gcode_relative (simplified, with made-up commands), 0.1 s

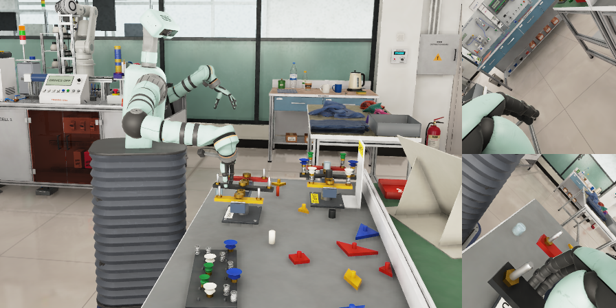R 290 -523 908, 0 0 -100, 36 93 0, 25, tips 13 19 105, 20 56 106, 6 56 106. L 400 411 1038, 0 0 -100, -98 17 0, 81, tips 13 10 103, 18 -89 104, 3 -90 105. Base. Camera 79 -2085 1382, 14 96 -23, 99 -14 1

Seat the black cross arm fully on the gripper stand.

T1 G91 G1 X0.0 Y0.0 Z0.0 A0.0 B0.0 C0.0 S7.5
T1 M100 (thumb) 1.0 6.3 -3.6
T1 M100 (index) -0.5 -3.7 -1.5
T1 M100 (middle) 0.0 -3.6 -1.8
T2 G91 G1 X-0.1 Y-0.4 Z0.2
